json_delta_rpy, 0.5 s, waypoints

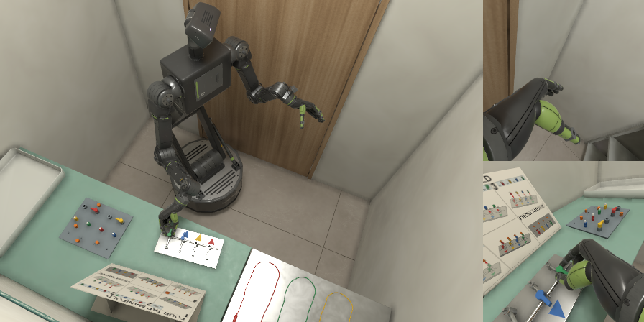R 456 -541 56, 59 -46 -66, -62 -79 0, 5, tips 15 32 125, 16 59 125, 7 45 62, -10 43 56, -22 42 51. L 522 278 184, 82 -30 -49, -29 -95 9, 96, tips 15 12 123, 21 -106 124, 4 -106 125, -13 -107 122, -28 -104 102. Base. Camera 1002 -687 1542, -35 36 -86, 68 73 3

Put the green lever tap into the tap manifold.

{"right": {"position": {"x": -5.5, "y": -2.2, "z": 17.5}, "rotation": {"roll": 0.0, "pitch": 0.1, "yaw": 2.4}, "grip": 0.21, "thumb": {"thumb_x": -0.1, "thumb_y": -8.7, "thumb_z": -0.4}, "index": {"index_x": -1.1, "index_y": 11.5, "index_z": -0.6}, "middle": {"middle_x": 0.0, "middle_y": -0.5, "middle_z": 7.2}, "ring": {"ring_x": 0.0, "ring_y": -2.6, "ring_z": 4.7}, "little": {"little_x": 0.4, "little_y": -1.4, "little_z": 4.6}}, "left": {"position": {"x": 0.5, "y": 0.2, "z": -0.5}, "rotation": {"roll": 0.0, "pitch": 0.1, "yaw": 0.0}}, "base": {"forward": -0.1, "left": 0.0, "turn_left": 0.0}}
